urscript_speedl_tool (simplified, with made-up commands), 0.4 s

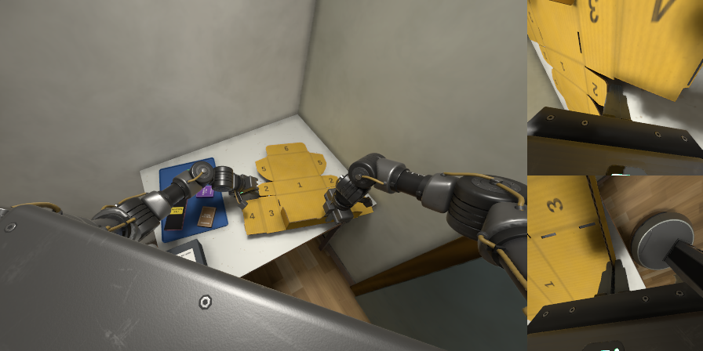R 236 759 326, -11 99 -2, 21 0 -98, 3. L -25 795 453, 55 81 21, -83 56 0, 0. Base. Head 18 56. Camera 826, 0 83 56, 100 0 0

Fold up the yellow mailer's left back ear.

right: speedl(in_tool([-0.012, 0.000, 0.027, 0.00, 0.25, -0.01]), a=5)
right: rq_move(254)
left: speedl(in_tool([-0.016, -0.101, 0.017, -0.23, -0.01, -0.06]), a=5)
left: rq_move(252)
set_base([0.000, 0.000, 0.000])
set_head([0.00, 0.00])
